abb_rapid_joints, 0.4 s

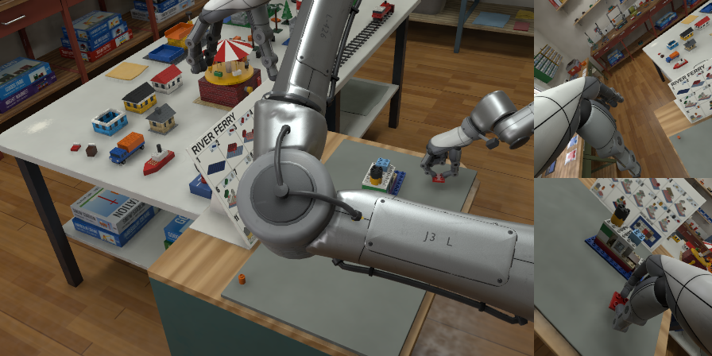R joints -17 82 -31 105 31 -13 42, 414 -567 56, 0 -1 -100, 99 17 0, 5, tips 17 36 123, 19 67 124, 7 48 69, -11 45 61. L joints 88 25 -38 95 52 -116 67, 674 -5 599, 0 0 -100, -100 0 0, 104, tips 9 10 133, 25 -112 135, 6 -113 135, -11 -113 131. Torso joints 913. Base. Camera 293 661 957, 37 -71 -60, -90 -42 -6
T_ROB_R: MoveAbsJ [-17.2,81.5,-31.4,105.3,30.6,-13.1,42.0], vmax, fine, tool0;
T_ROB_R: g_MoveTo 4.7;
T_ROB_R: Set_thumb [17.2,36.2,122.7];
T_ROB_R: Set_index [18.7,66.5,124.4];
T_ROB_R: Set_middle [6.9,47.6,69.0];
T_ROB_R: Set_ring [-10.8,45.4,60.7];
T_ROB_L: MoveAbsJ [88.1,25.0,-38.5,95.0,52.0,-115.6,66.7], vmax, fine, tool0;
T_ROB_L: g_MoveTo 103.7;
T_ROB_L: Set_thumb [8.8,9.9,133.1];
T_ROB_L: Set_index [24.9,-112.5,134.8];
T_ROB_L: Set_middle [6.5,-112.5,135.3];
T_ROB_L: Set_ring [-11.4,-113.3,131.3];
Set_torso [913.1];
Set_base [0.0,0.0,0.0];

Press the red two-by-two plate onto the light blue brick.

T_ROB_R: MoveAbsJ [-5.4,83.0,-32.3,112.2,34.2,-31.0,47.7], vmax, fine, tool0;
T_ROB_R: g_MoveTo 0.0;
T_ROB_R: Set_thumb [18.1,45.6,118.9];
T_ROB_R: Set_index [20.4,56.3,120.0];
T_ROB_R: Set_middle [6.9,47.8,68.8];
T_ROB_R: Set_ring [-10.8,46.3,59.7];
T_ROB_L: MoveAbsJ [88.1,24.9,-38.5,94.9,52.0,-115.6,66.7], vmax, fine, tool0;
